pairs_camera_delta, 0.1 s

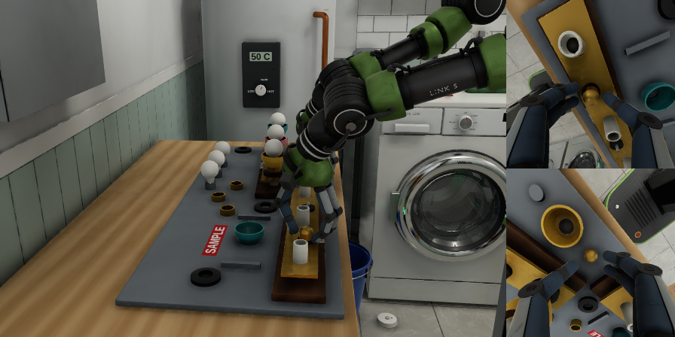R 140 12 1195, 2 94 33, 70 23 -68, 36, tips 0 -27 145, 12 26 147, -12 26 146. L 94 107 886, 3 95 32, -81 -17 56, 33, tips 0 26 145, 12 -24 146, -12 -24 146. Base. Camera 470, -1 -94 -33

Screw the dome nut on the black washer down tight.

R: position x=+0 y=+0 z=+0 grip=+1 thumb thumb_x=+0 thumb_y=+0 thumb_z=+0 index index_x=+0 index_y=+0 index_z=+0 middle middle_x=+0 middle_y=+0 middle_z=+0 | L: position x=-1 y=+0 z=+1 rotation rx=-0.3 ry=-11.2 rz=-3.1 grip=+1 thumb thumb_x=+0 thumb_y=+0 thumb_z=+0 index index_x=+0 index_y=+0 index_z=+0 middle middle_x=+0 middle_y=+0 middle_z=+0 | base forward=+0 left=+0 turn_left=+0.0
